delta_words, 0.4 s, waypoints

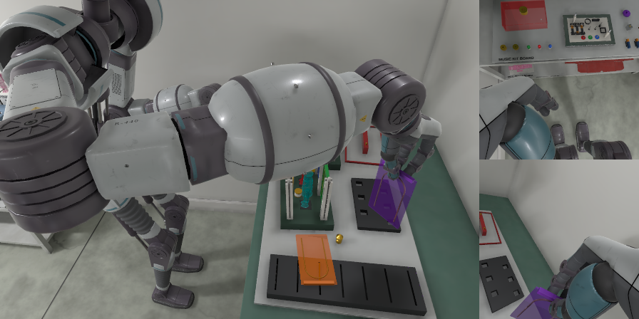R 290 469 487, 4 100 1, 90 -4 44, 3, tips 21 44 153, 35 66 155, 9 68 154. L -205 848 1010, -63 66 -41, -71 -71 -4, 119, tips 21 14 152, 30 -130 154, 6 -130 154. Base. Camera 1635, -5 65 76, 100 7 0

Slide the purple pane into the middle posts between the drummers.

R left 76 up 38 away 123 tipaway 1 ccw 28 close 3t502517495i497490496m499493497 L right 0 B500500500
